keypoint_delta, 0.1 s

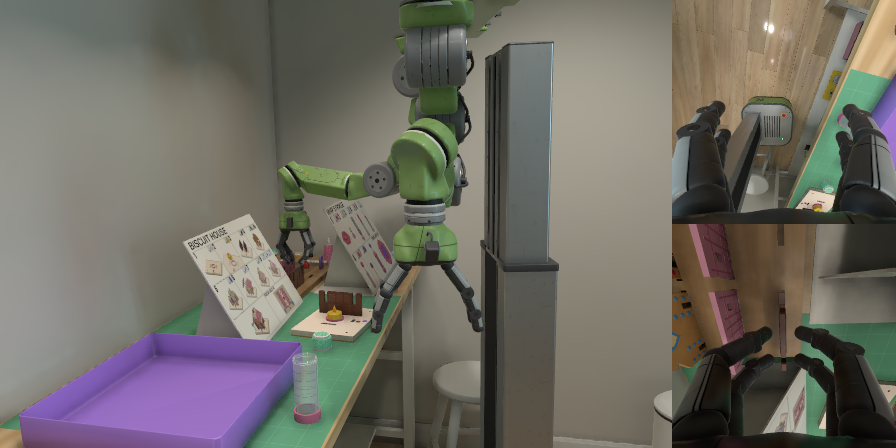R -134 385 1726, 0 100 0, 97 0 -26, 24, tips 18 -20 147, 18 20 147, -18 20 146, -18 -20 147. L 125 286 828, 0 100 0, -100 0 6, 126, tips 18 74 147, 18 -74 147, -18 -74 147, -18 74 147. Base. Camera 496, -1 16 99, 100 3 0

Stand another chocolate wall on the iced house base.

R500502500503499499495499501i500500500m500501500r500500500 L500500500 B500500500
